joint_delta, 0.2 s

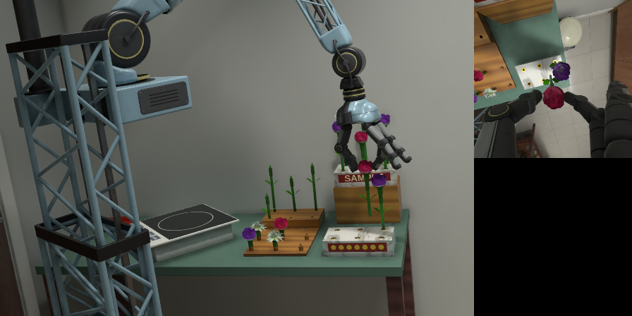R joints 8 54 -23 111 40 21 15, 590 -299 251, -1 -9 -100, 25 -97 8, 38, tips 0 -32 176, 30 108 170, 0 29 178, -30 100 174. Torso joints 846. Camera -715 -1321 666, 63 75 -21, 74 -66 -13

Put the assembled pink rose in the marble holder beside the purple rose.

R549521516481515485443485t500505499i500503497m500493498r500500500
